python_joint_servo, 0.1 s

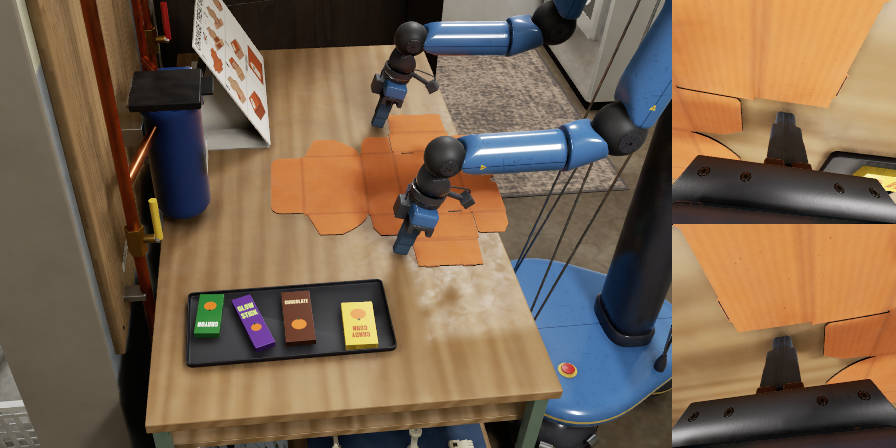R joints 2 5 86 0 -75 1, 531 -233 795, 28 -2 -96, 6 100 0, 0. L joints 1 9 81 1 -74 -4, 556 217 795, 28 -2 -96, 6 100 0, 0. Torso joints 734. Base. Camera 830 1336 1822, -10 -76 -65, -99 12 1
right.servo_j([0.034, 0.091, 1.501, -0.007, -1.305, 0.023])
right.gripper.move(0.000)
left.servo_j([0.013, 0.164, 1.409, 0.024, -1.288, -0.072])
left.gripper.move(0.000)
torso.move(0.734)
base.move(0.000, 0.000, 0.000)

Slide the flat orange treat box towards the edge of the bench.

right.servo_j([0.033, 0.053, 1.546, -0.009, -1.317, 0.024])
left.servo_j([0.015, 0.117, 1.468, 0.023, -1.302, -0.073])
left.gripper.move(0.001)
